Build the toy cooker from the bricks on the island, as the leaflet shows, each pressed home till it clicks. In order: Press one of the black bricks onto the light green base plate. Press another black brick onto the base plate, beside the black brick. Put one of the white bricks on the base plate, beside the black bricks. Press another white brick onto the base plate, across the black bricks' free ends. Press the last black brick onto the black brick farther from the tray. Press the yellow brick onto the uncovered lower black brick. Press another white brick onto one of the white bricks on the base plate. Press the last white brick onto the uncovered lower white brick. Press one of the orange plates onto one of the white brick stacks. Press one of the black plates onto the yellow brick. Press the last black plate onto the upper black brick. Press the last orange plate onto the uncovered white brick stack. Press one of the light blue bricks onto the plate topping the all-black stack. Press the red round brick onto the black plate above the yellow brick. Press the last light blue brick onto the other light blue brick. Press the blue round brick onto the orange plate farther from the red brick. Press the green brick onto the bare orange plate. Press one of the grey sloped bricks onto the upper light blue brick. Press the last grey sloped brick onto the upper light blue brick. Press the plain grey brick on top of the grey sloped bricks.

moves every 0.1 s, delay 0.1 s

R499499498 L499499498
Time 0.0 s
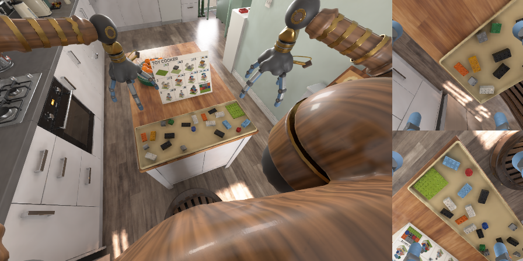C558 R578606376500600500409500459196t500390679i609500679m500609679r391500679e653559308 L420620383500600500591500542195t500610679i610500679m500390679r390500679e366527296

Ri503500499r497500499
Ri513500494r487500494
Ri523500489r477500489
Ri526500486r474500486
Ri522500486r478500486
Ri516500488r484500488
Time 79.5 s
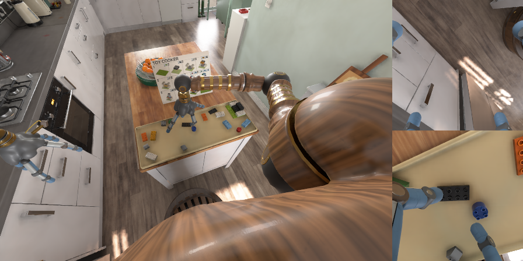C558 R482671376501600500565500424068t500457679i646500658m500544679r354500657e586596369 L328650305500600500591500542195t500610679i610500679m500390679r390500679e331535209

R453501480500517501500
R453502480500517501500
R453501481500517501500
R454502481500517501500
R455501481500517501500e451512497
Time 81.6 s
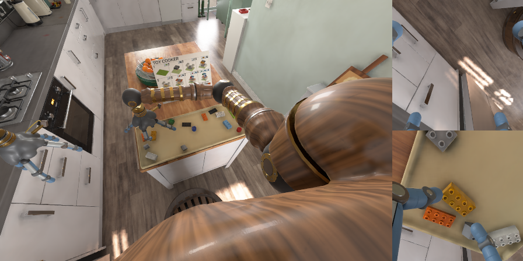C558 R430673356500600500505500400068t500457679i646500658m500544679r354500657e533607370 L329650305500600500591500542195t500610679i610500679m500390679r390500679e332535209

R502511499501499500500
R502513499
R502512500
R502512500
R502510500
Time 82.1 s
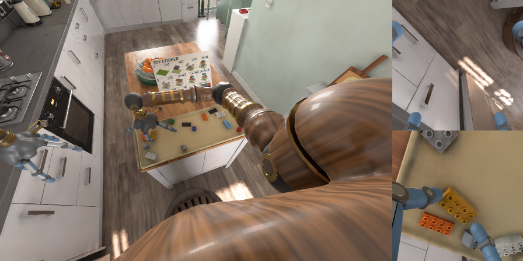C558 R430679356501600500505500400068t500457679i646500658m500544679r354500657e534609369 L329650305500600500591500542195t500610679i610500679m500390679r390500679e332535210

R501507499
R501504499
hold
hold
Rt500502500m500498500
Rt500505500m500496500
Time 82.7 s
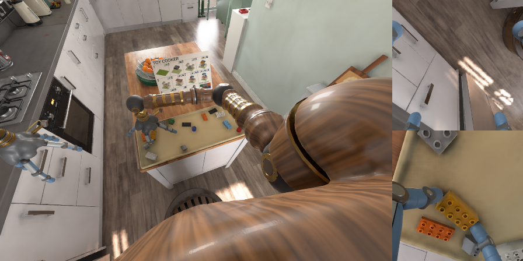C558 R430682356501600501505500400068t500457679i646500658m500544679r354500657e534610368 L329650305500600500591500542195t500610679i610500679m500390679r390500679e332535210

Rm500496500
Rt500505500m500496500
Rt500501500m500498500
Rt500502499i497500502m500495499r505500504
Ri495500504m500495498r507500506
Rt500504498i495500505m500494498r508500506
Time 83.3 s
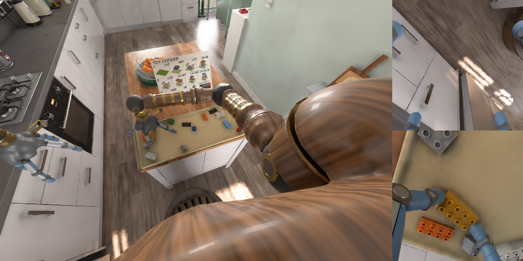C558 R430682356500600501505501400061t500461679i644500659m500541679r356500659e534610368 L329650305500600500591500542195t500610679i610500679m500390679r390500679e332535210

Ri492500506r507500505
Rr507500505
Rt500504499i497500502
Rt500507498i504500497m500492497
R502494499t500516494m500479491r502500502
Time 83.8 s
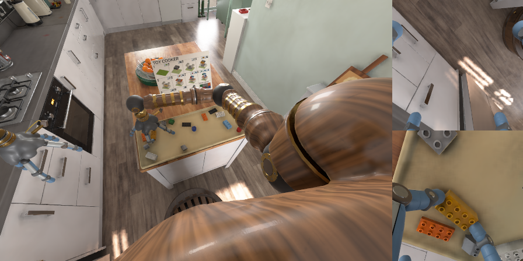C558 R430682356500600501505501400060t500461679i632500669m500540679r366500667e534610368 L329650305500600500591500542195t500610679i610500679m500390679r390500679e332535210

R503488500t500525488i504500497m500465482r505500504
R509483503t500530484i499500501m500458476r508500505
R517481506500499500500i496500503r508500505
R530485511500498500500t500528485i496500503r508500504
R541492516500497500500i496500502m500458476r508500504
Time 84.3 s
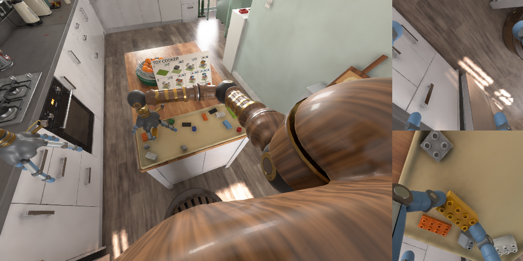C558 R435675358500600501507501400057t500464678i633500668m500540678r374500672e538608370 L329650305500600500591500542195t500610679i610500679m500390679r390500679e332535210

R547496517499497500500i497500502r507500504e545503500
R548497517499497500500r507500503e546500499
R548497518500498500500i495500503e545497498
R548496518500498499500i497500502e545497496
R548497517499497499500e544494495
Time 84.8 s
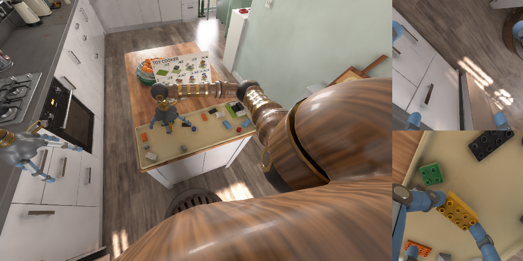C558 R460673368499600501512501401057t500463678i627500672m500540678r384500677e562607370 L329650305500600500591500542195t500610679i610500679m500390679r390500679e331535209

R548497518500497499500i498500501e544493493
R549496519500497500500i499500500
R549497518500497500500
R549497518500497499500i498500501
R548496518500497499500i496500502
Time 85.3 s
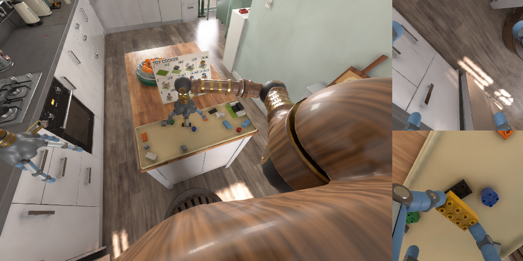C558 R486672378499600501518501402057t500463678i625500673m500540678r384500677e588604365 L328650305500600500591500542195t500610679i610500679m500390679r390500679e331535209

R548496518499497499500
R548497518499497500500e536493483
R549497518500498500500i497500501e535494481
R549496518500498499500e533491482
R548496518500497499500i497500501
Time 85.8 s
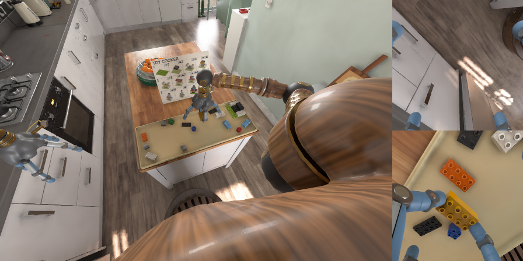C558 R512670388499600500523500403057t500463678i620500675m500540678r384500677e609599355 L328650305500600500591500542195t500610679i610500679m500390679r390500679e331535209

R547497518500497500500i496500502
R548497518501497500500
R548497517
R548496517500498499500
R548496518500497499500e519493483
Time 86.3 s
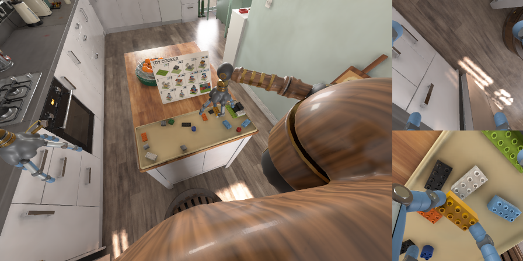C558 R537669398499600500528500404057t500463678i616500677m500540678r384500677e626592344 L328649305500600500591500542195t500610679i610500679m500390679r390500679e331535210

R547498518500497500500
R545500517500497500500
R541501515
R536502513501498500500
R530502510
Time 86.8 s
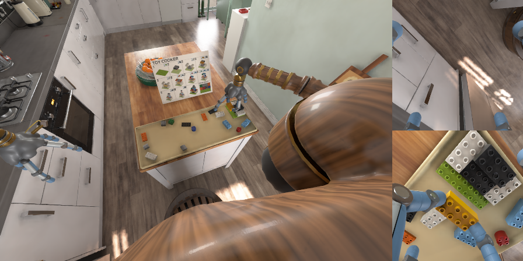C558 R561668407499600500533500406057t500463678i616500677m500540678r384500677e635588335 L328649305500600500591500542195t500610679i610500679m500390679r390500679e331535210

R524501508500499499500
R516501505500499499500
R510500503
R505499501
R502499500
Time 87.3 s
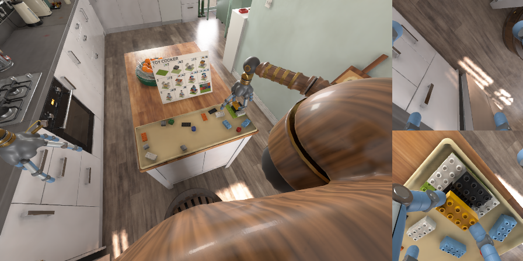C558 R571669411500600500535500406057t500463678i616500677m500540678r384500677e638587331 L328649305500600500591500542195t500610679i610500679m500390679r390500679e331535210

hold
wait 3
R499499499
R499499498500499501500
hold
R500499499500500500500
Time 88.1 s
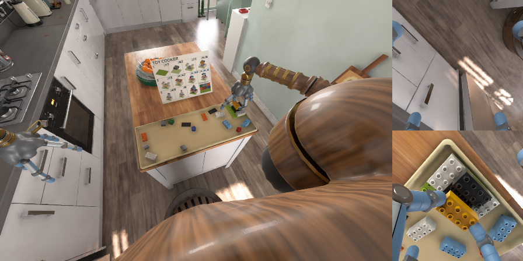C558 R571669411500600500535500406057t500463678i616500677m500540678r384500677e638587331 L328649305500600500591500542195t500610679i610500679m500390679r390500679e331535210

hold
hold
R501504500
R501509501
R502512501501500499500
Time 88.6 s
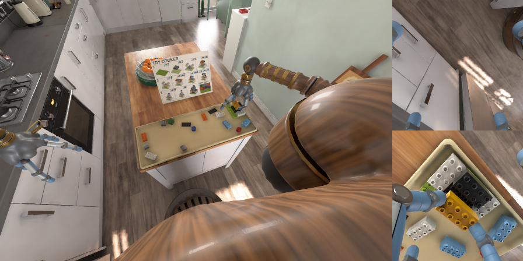C558 R571670411500600500535500407057t500463678i616500677m500540678r384500677e638587332 L328649305500600500591500542195t500610679i610500679m500390679r390500679e331535210

R502511500
R502507499
R502503499
R502501499
hold
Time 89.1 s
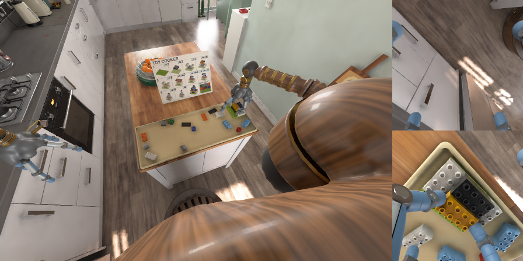C558 R572675412500600500535500407057t500464678i616500677m500540678r384500677e638589331 L328649305500600500591500542195t500610679i610500679m500390679r390500679e331535210

hold
R500500500
hold
R500500499
R500502499e498506500
R500504499
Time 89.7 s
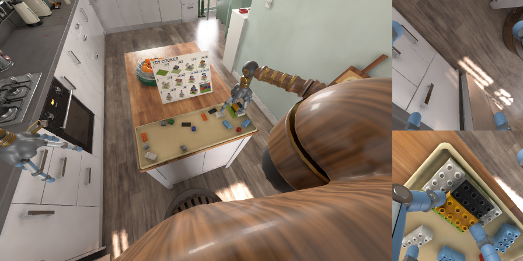C558 R572675412501600500535500407057t500464678i616500677m500540678r384500677e637589332 L328649305500600500591500542195t500610679i610500679m500390679r390500679e331535210

R500507499
R500511499
R500514499t500527487
R500515499
Rt500528486m500458478
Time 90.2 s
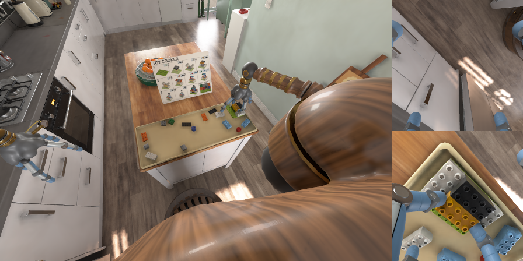C558 R572677413501600501535500406056t500464677i616500677m500540677r384500677e637591332 L328650305500600500591500542195t500610679i610500679m500390679r390500679e331535211

hold
hold
R501508498
R501504498499500501500t500521490m500467485
R501502499t500508497m500488496
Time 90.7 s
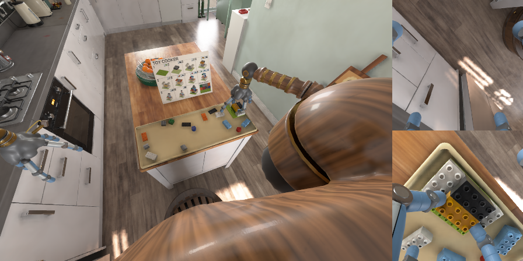C558 R572677413501600501535501406056t500464677i616500677m500540677r384500677e637591332 L328650305500600500591500542195t500610679i610500679m500390679r390500679e331536211

R500500498t500499500m500499500
R500500498t500499500m500501500
R500499499t500499500
R500498499t500499500m500501500
R500497499t500493500i506500497m500505500r494500498
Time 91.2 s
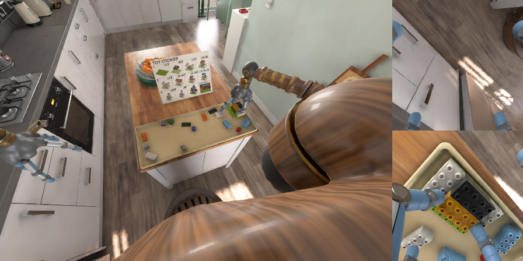C558 R572676412500600500535500406062t500461678i616500677m500543678r384500677e637591331 L328649305500600500591500542195t500610679i610500679m500390679r390500679e331535210

Rt500487500i517500491m500511500r485500492
R501498499i519500489r483500491
Rt500493501i516500490m500505501r484500490
Rt500498501i513500490r485500489
R500498499i512500491r487500490
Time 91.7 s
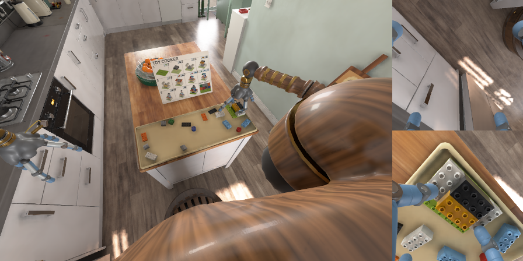C558 R572675412500600500535500406085t500448678i635500667m500552679r366500667e637590331 L328649305500600500591500542195t500610679i610500679m500390679r390500679e331535210

R500494499i509500493
R499489498i506500495r495500496
R494483494500499500500t500501500i502500498m500499500r498500498
R487481490500497500500t500503500m500497500
R475487483500495500500t500504499m500495499
